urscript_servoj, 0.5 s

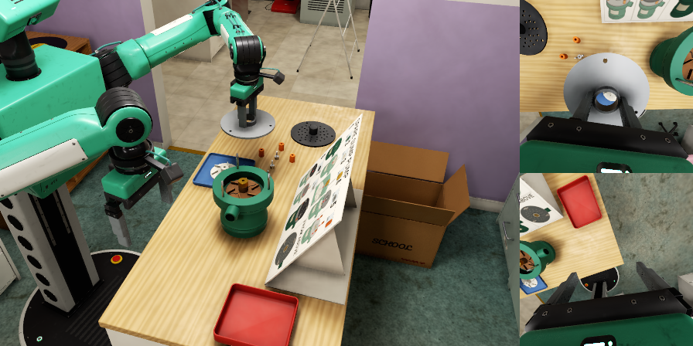R joints 120 40 -96 92 -67 102 -127, 585 -217 319, 1 0 -100, 0 -100 0, 110. L joints 117 64 -104 115 105 -95 49, 499 331 199, 0 0 -100, -2 -100 0, 48. Torso joints 605. Base. Camera 1014 -630 873, -34 70 -63, 89 45 1
servoj([2.0887, 0.7031, -1.6714, 1.6001, -1.1708, 1.7843, -2.2197]) # right
rq_move(0) # right
servoj([2.0506, 1.1136, -1.8078, 2.0030, 1.8364, -1.6614, 0.8585]) # left
rq_move(143) # left
set_torso([0.605])
set_base([0.000, 0.000, 0.0000])

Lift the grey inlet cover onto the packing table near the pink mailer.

servoj([1.9520, 1.4488, -1.8751, 2.0938, 1.6415, -1.6154, 0.6225]) # left
rq_move(165) # left
set_base([0.000, 0.000, 0.0001])
